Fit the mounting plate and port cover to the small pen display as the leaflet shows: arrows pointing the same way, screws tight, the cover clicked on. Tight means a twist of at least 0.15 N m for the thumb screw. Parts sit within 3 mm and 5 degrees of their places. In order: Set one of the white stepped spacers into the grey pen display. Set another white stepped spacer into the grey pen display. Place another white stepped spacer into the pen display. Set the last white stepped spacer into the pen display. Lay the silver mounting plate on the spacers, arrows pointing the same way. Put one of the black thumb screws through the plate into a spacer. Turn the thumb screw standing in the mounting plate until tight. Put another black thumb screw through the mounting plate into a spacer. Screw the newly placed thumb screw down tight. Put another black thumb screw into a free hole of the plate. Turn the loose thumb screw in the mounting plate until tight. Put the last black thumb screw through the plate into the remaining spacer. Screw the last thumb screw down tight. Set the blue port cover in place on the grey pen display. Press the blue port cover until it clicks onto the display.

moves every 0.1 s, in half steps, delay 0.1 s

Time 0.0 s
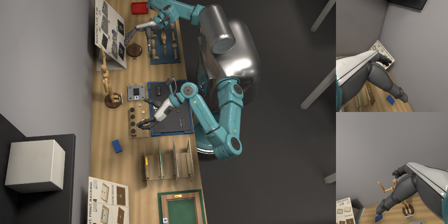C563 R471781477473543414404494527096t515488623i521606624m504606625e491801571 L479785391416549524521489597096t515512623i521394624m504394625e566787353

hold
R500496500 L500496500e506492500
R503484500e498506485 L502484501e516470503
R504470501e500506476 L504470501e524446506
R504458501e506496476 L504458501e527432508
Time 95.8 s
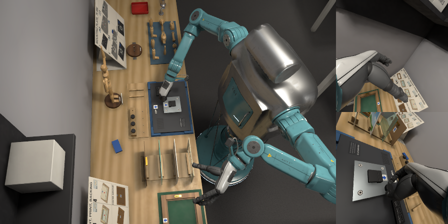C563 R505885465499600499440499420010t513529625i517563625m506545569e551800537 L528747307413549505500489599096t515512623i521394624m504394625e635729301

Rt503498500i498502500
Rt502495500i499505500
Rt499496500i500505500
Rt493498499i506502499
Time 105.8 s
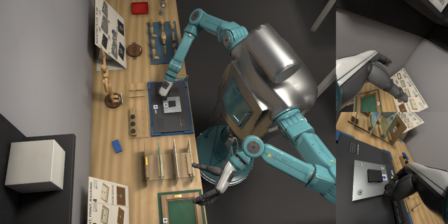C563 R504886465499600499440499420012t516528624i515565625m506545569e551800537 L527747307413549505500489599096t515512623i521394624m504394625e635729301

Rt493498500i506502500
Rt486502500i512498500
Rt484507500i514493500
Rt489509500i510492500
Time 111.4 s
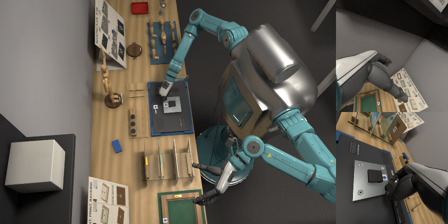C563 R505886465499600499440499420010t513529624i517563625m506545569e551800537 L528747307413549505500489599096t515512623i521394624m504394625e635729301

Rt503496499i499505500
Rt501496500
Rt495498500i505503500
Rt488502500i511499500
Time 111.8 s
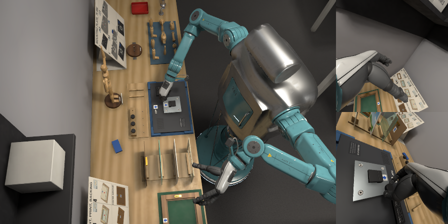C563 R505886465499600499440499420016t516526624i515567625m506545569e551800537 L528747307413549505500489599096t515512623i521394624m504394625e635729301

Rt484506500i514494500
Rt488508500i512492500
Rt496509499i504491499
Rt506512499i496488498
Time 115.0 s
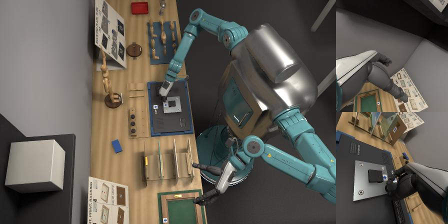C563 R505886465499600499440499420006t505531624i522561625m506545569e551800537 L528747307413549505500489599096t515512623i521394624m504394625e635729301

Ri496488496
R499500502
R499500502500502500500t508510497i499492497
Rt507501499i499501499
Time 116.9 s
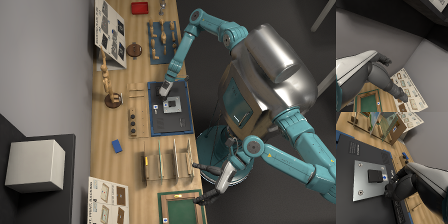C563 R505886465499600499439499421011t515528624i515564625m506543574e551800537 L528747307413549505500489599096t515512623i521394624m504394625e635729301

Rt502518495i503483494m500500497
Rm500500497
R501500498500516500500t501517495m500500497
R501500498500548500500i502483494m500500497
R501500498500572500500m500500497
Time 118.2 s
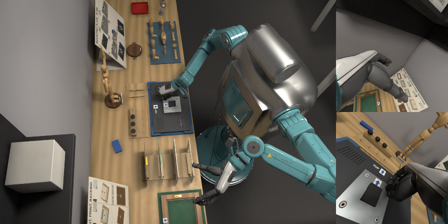C563 R505886464499600499400499508007t507531623i518562625m507544563e572827521 L527747307413549505500489599096t515512623i521394624m504394625e635728301

R502500504503514500500
Rt518530488i503473488
hold
R503500503500502500500
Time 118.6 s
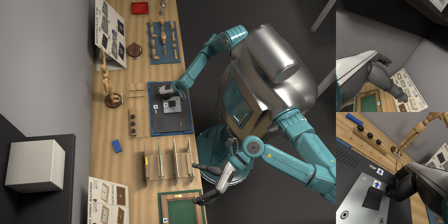C563 R504886464499600500401499517008t508531623i517562625m507545563e573829519 L527747307413549505500489599096t515512623i521394624m504394625e635728301

Rt518530487i504473488
R503500503
R500500500500500500500
hold
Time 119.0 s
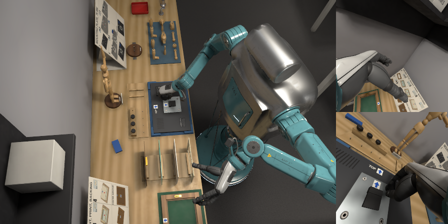C563 R505886465499600499402499518008t511530623i517563625m507545563e573829520 L527747307413549505500489599096t515512623i521394624m504394625e635728301

hold
Rt499522491i505471486
Rt492506499
Rt492502501i505475488
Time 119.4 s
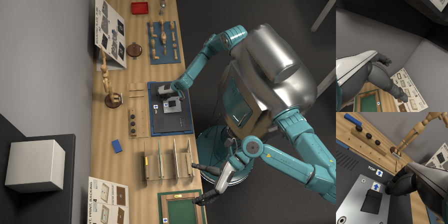C563 R503886465498600499402498518000t527557613i517556623m507545563e573829519 L527747307413549505500489599096t515512623i521394624m504394625e635728301

Rt493503500
Rt494500500i505477489
R514500502501498498500t492487505i502491496m500501503
R514498502503496497500t490471508i499509501m500499508
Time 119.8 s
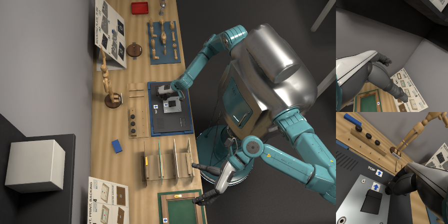C563 R503886464498600499402498518000t525556615i516557624m507545563e573829519 L527747307413549505500489599096t515512623i521394624m504394625e635728301

Rt490465509i498516502m500499507
R511496502t489462509i498517502
R510494504500500497500t490462507i499510501m500500502
R498484499t492467504i500503500m500500502
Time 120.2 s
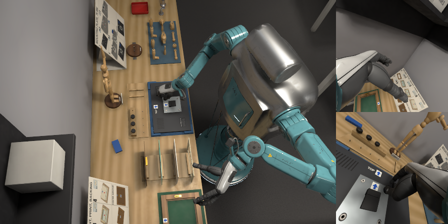C563 R505884465499600500402499517020t516524623i514574626m507544570e573828520 L528747307413549505500489599096t515512623i521394624m504394625e635728301

R478462486500498500500t497489501i500499500
R456456472500494500500t501505501m499500502
R432470459500488500500t503511500i501498499m499500502
R413486450501484498500t503509500
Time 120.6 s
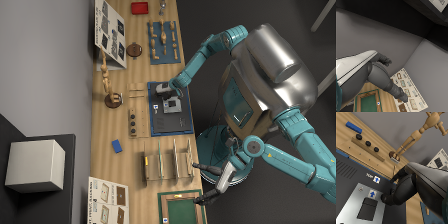C563 R496877460499600500401499513027t514516625i515573626m506544573e565829516 L528747307413549505500489599096t515512623i521394624m504394625e635728301

R407494445501484498500m500500502
R407498445500484500500e427496444
R409502446497484500500t500501500
R409506449497484500500
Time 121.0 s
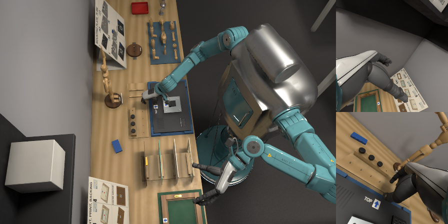C563 R477876449500600500400500502022t515521624i516572625m506543574e550829504 L528747307413549505500489599096t515512623i521394624m504394625e635728301

R410510448499486502500
R423512454499486502500
R444510467499490502500
R466508481500494500500
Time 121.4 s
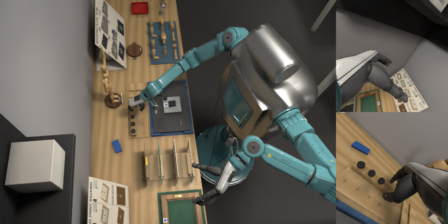C563 R461878440501600500400501493021t515521624i516572625m506543574e539826492 L527747307413549505500489599096t515512623i521394624m504394625e635728301

R485504492
hold
hold
hold
hold
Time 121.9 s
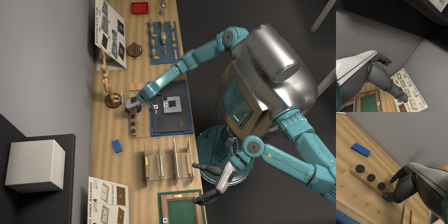C563 R459879439501600500400501491021t515521624i516572625m506543574e538825490 L528747307413549505500489599096t515512623i521394624m504394625e635728301

R497508495
R493518486
R493530483
R495536485
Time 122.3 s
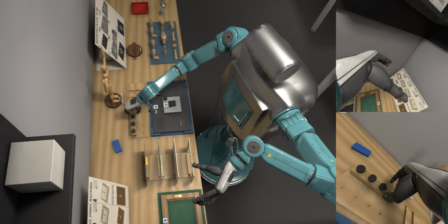C563 R458882437501600500400501492021t515521624i516572625m506543574e537825487 L528747307413549505500489599096t515512623i521394624m504394625e635728301

R496530489
R500520494
hold
hold
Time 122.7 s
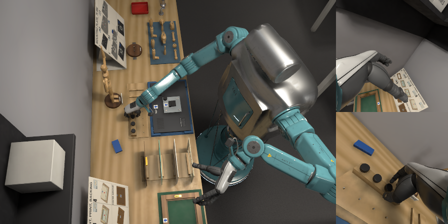C563 R458887436501600500400501492021t515521624i516572625m506543574e538826484 L528747307413549505500489599096t515512623i521394624m504394625e635728301

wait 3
Rt500504500i500496500
hold
Rt500504500i500496500
Rt500504500i500496500
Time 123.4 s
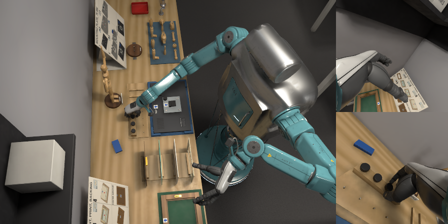C563 R458887436501600500400501492016t515525624i516569625m506543574e538826484 L528747307413549505500489599096t515512623i521394624m504394625e635728301

Rt500504500i500496500
Rt500504500i500496500
Rt500504500i500496500
Rt500502499i500498499
Rt500506498i500493498m500500498
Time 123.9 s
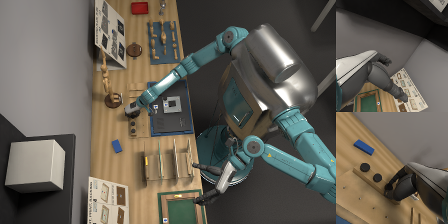C563 R458887436501600500400501492011t515528625i516565626m506543574e538826484 L528747307413549505500489599096t515512623i521394624m504394625e635728301

Rt501511497i501489497m500500497
R500496500t501512497i502488497m500500497
R500490500t501512497m500500497
R500478500t501512497i502488497m500500497
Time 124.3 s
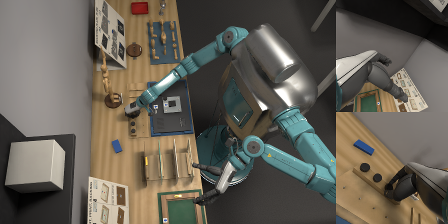C563 R458886436501600500400501492010t515529624i516564625m506544572e538826484 L528747307413549505500489599096t515512623i521394624m504394625e635728301

R500464500m500500497
R509450502500496500500i501488496m500500497
R529442507500490500500
R556450512500480500500m500500497e518500567
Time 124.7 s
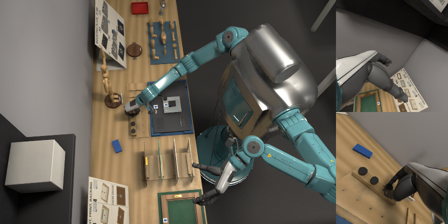C563 R459878436500600500401500490010t515529624i516564625m506544568e538825489 L527747307413549505500489599096t515512623i521394624m504394625e635728301

R583472517500470500500e532502584
R599492521500464500500m500500497e541500589
R605500520498462499500
R605500520500462497500
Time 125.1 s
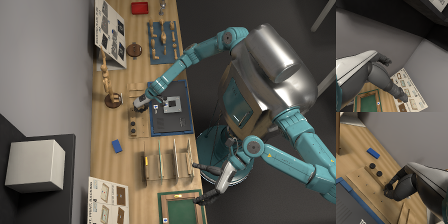C563 R476873439499600500405499469010t515529624i516564625m506544565e546825507 L528747307413549505500489599096t515512623i521394624m504394625e635728301

R605502520500462497500m500501498
R603504519500462497500
R602504520500462500500
R603506522500462500500
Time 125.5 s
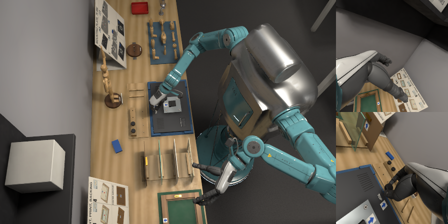C563 R498873443500600500417500445010t515529624i516564625m506545563e555820522 L528747307413549505500489599096t515512623i521394624m504394625e635728301

R605506520498462499500
R598512519500466497500
R588520518500470497500
R565526511500476497500
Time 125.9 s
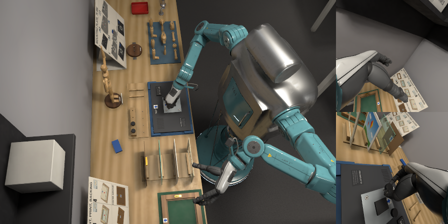C563 R518874447500600500433500425010t515529624i516564625m506545562e561813533 L528747307413549505500489599096t515512623i521394624m504394625e635728301

R532524506
R509518502500496500500
hold
hold
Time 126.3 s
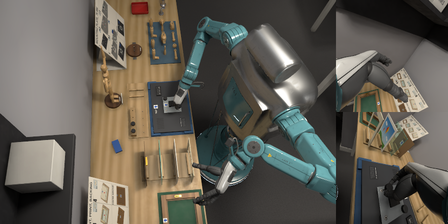C563 R525879448500600500440500420010t515529624i516564625m506545562e562812534 L528747307413549505500489599096t515512623i521394624m504394625e635728301

R500500500
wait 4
R500502500
R501504498503500500500
R501508498
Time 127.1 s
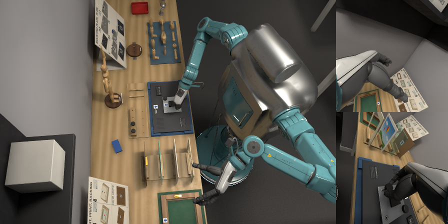C563 R525879448500600500440500420010t515529624i516564625m506545562e562813534 L528747307413549505500489599096t515512623i521394624m504394625e635728301

R500510497
R500512500
R500512500
R500512500
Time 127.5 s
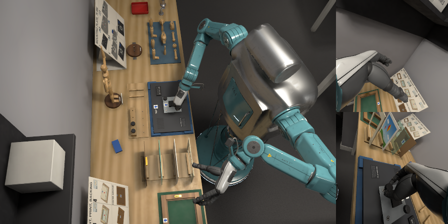C563 R525881448500600501440501420010t515529624i516564625m506545562e563814533 L528747307413549505500489599096t515512623i521394624m504394625e635728301

R500512500
R500512500
R500512500
R500510500
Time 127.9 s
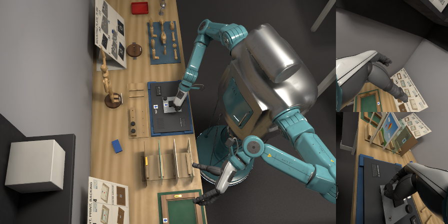C563 R525884448500600501440501420010t515529624i516564625m506545562e563815532 L528747307413549505500489599096t515512623i521394624m504394625e635728301

R500508500
hold
hold
hold
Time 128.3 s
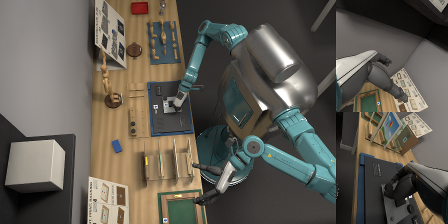C563 R525885448500600501440501420011t515529624i515564625m506545563e564815532 L528747307413549505500489599096t515512623i521394624m504394625e635728301

Rt501507498i501493498m500500501
Rt500496500i500504500m500500502
Rt498495500i501505500m500500503
Rt493497500i507503500
Rt488502500i512498500m500500502
Rt486506500i514494500m500500502
Rt490508500i509492500
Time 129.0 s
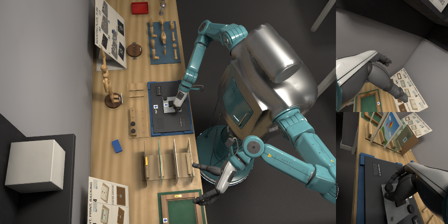C563 R525885448500600501440501420014t506526624i525566625m506545566e564815532 L528747307413549505500489599096t515512623i521394624m504394625e635728301

Rt499510500i502491499m500500502
Rt507513499i495488497
Rt511514498i492486496
Rt512508499i494490497
